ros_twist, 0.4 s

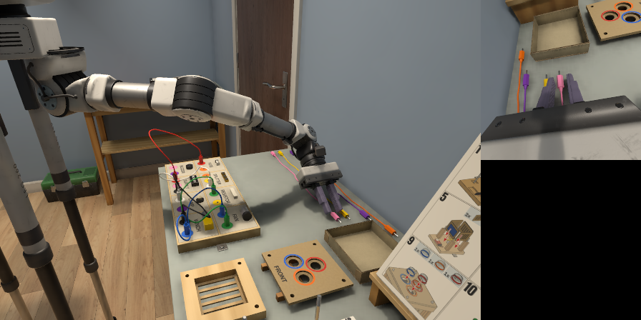R 864 -299 827, 2 -79 -61, -100 -4 2, 23. Base. Camera 455 -869 1285, 25 87 -43, 96 -28 -3

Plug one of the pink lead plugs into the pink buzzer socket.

twist: {linear: {x: 0.000, y: -0.010, z: -0.023}, angular: {x: 0.00, y: 0.00, z: 0.00}}
gripper: {position: 0.023}
cmd_vel: {linear: {x: 0.000, y: 0.000}, angular: {z: 0.000}}
